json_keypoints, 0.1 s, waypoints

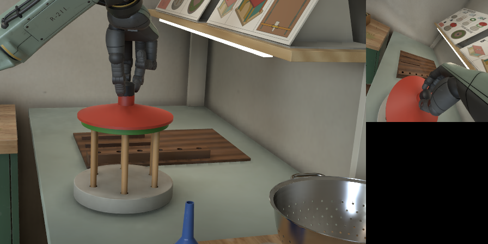R 499 -190 231, 0 0 -100, 82 57 0, 28, tips 20 33 149, 31 78 150, 8 81 150, -13 49 79. Base. Camera -92 -1070 436, 62 74 -25, 77 -63 5
{"arm": {"points": [499.2, -189.8, 350.6, 479.4, -203.8, 230.6, 518.6, -176.4, 230.5], "thumb": [19.8, 32.7, 148.9], "index": [30.9, 78.0, 149.8], "middle": [8.4, 81.3, 149.7], "ring": [-13.4, 48.8, 79.2]}, "base": [0.0, 0.0, 0.000]}

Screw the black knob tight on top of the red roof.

{"arm": {"points": [499.5, -189.2, 351.2, 486.9, -198.1, 231.2, 511.5, -180.6, 231.1], "thumb": [20.0, 41.4, 146.7], "index": [29.8, 76.6, 149.4], "middle": [8.3, 77.2, 148.5], "ring": [-13.4, 48.8, 75.2]}, "base": [0.3, 0.0, 0.001]}
